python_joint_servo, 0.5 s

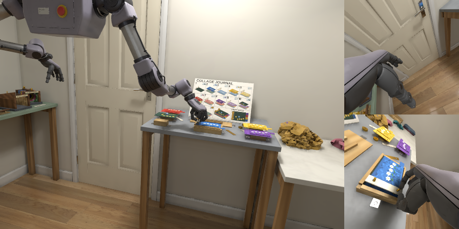R joints -1 26 79 -10 -84 101, 360 -567 55, 1 1 -100, -17 -99 -1, 5, tips 15 31 109, 22 58 110, 5 45 63, -12 43 55, -28 40 51. L joints -49 55 142 4 -55 53, 291 342 216, 0 0 -100, -100 0 0, 96, tips 15 12 123, 26 -105 124, 5 -106 125, -16 -106 122, -40 -102 103. Torso joints 757. Base. Camera -895 -725 400, 94 24 -24, 26 -96 7
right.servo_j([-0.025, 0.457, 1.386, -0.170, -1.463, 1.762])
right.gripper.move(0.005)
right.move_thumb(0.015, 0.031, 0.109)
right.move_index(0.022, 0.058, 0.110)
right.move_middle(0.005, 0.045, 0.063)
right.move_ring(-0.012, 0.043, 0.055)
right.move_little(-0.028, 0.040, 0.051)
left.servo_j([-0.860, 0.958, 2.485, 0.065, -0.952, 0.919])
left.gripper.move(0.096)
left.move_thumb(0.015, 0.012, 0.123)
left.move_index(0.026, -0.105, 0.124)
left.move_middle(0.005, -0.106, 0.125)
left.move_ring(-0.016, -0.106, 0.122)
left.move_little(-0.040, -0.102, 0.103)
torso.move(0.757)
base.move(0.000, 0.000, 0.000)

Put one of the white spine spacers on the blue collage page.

right.servo_j([-0.013, 0.438, 1.326, -0.191, -1.416, 1.769])
right.gripper.move(0.000)
right.move_thumb(0.016, 0.040, 0.105)
right.move_index(0.021, 0.051, 0.107)
right.move_middle(0.005, 0.045, 0.062)
right.move_ring(-0.012, 0.042, 0.056)
left.servo_j([-0.861, 0.959, 2.485, 0.064, -0.951, 0.920])
